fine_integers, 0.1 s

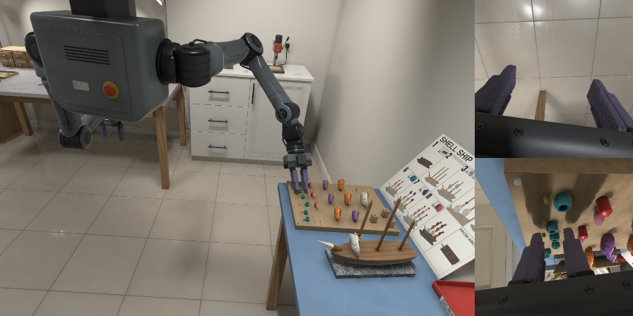R 143 -622 809, -57 -30 -76, 46 -89 0, 27. L 415 370 710, 0 0 -100, 0 100 0, 94. Base. Camera -758 -571 1430, 84 18 -51, 25 -97 6
14285,-62241,80885,27248,6700,-9969,2666,41462,36992,71031,0,31415,8,9400,0,0,0

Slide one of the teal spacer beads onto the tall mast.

14193,-62351,80091,27246,6702,-9922,0,41489,36945,71010,5,31417,0,9400,4,-2,0
